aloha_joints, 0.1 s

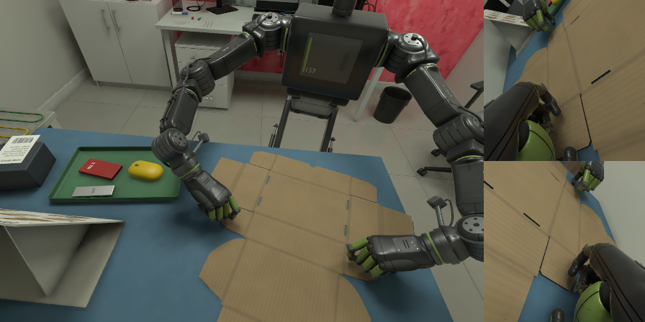R joints 72 32 -69 52 112 -64 -76, 633 -175 804, 17 12 -98, 16 98 15, 29, tips 17 16 107, 16 77 107, 6 43 74, -10 40 66, -21 39 60. L joints 73 29 -65 42 111 -71 -84, 639 197 804, 17 -12 -98, -11 98 -14, 28, tips 17 -17 107, 16 -76 107, 6 -43 74, -10 -40 66, -21 -39 60. Torso joints 311. Base. Camera 932 -33 1367, -66 -19 -73, -32 95 4
[1.274, 0.511, -1.137, 0.741, 1.940, -1.246, -1.461, 0.29, 0.017, -0.017, 0.107, 0.016, -0.076, 0.107, 0.006, -0.043, 0.074, -0.010, -0.040, 0.066, -0.021, -0.039, 0.060, 1.262, 0.558, -1.196, 0.903, 1.946, -1.126, -1.321, 0.30, 0.017, 0.016, 0.107, 0.016, 0.077, 0.107, 0.006, 0.043, 0.074, -0.010, 0.040, 0.066, -0.021, 0.039, 0.060, 0.311, 0.000, 0.000, 0.000]

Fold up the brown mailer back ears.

[1.282, 0.514, -1.124, 0.715, 1.947, -1.272, -1.491, 0.30, 0.017, -0.016, 0.107, 0.016, -0.077, 0.107, 0.006, -0.043, 0.074, -0.010, -0.040, 0.066, -0.021, -0.039, 0.060, 1.263, 0.564, -1.198, 0.956, 1.932, -1.105, -1.271, 0.30, 0.016, 0.017, 0.107, 0.016, 0.077, 0.107, 0.006, 0.043, 0.074, -0.010, 0.041, 0.066, -0.021, 0.039, 0.060, 0.311, 0.000, 0.000, 0.000]
